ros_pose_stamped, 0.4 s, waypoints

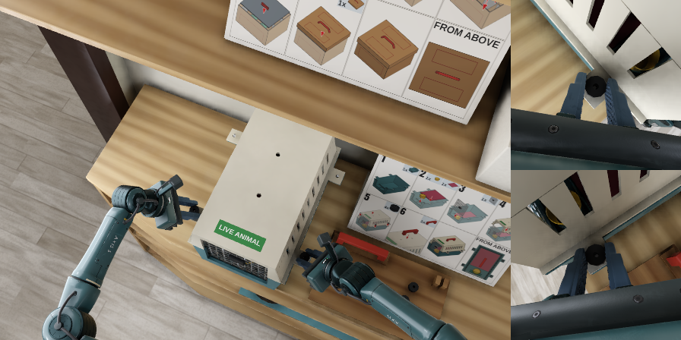R 519 133 1012, 23 57 -79, 92 -38 -1, 23. L 524 445 1011, 38 -50 -78, -79 -61 0, 25. Base. Camera 179 124 2248, 38 16 -91, 39 -92 0
right_pose: {position: {x: 0.5188, y: 0.1327, z: 1.0122}, orientation: {x: -0.787, y: -0.523, z: -0.270, w: 0.185}}
right_gripper: {position: 0.0235}
left_pose: {position: {x: 0.5244, y: 0.4452, z: 1.0115}, orientation: {x: 0.846, y: -0.418, z: 0.296, w: 0.147}}
left_gripper: {position: 0.0251}
base: {forward: 0.0000, left: 0.0000, turn_left: 0.000}

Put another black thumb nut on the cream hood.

right_pose: {position: {x: 0.5184, y: 0.1316, z: 1.0082}, orientation: {x: -0.810, y: -0.489, z: -0.274, w: 0.172}}
right_gripper: {position: 0.0158}
left_pose: {position: {x: 0.5258, y: 0.4450, z: 1.0085}, orientation: {x: 0.825, y: -0.458, z: 0.289, w: 0.161}}
left_gripper: {position: 0.0162}
base: {forward: 0.0001, left: 0.0002, turn_left: 0.000}
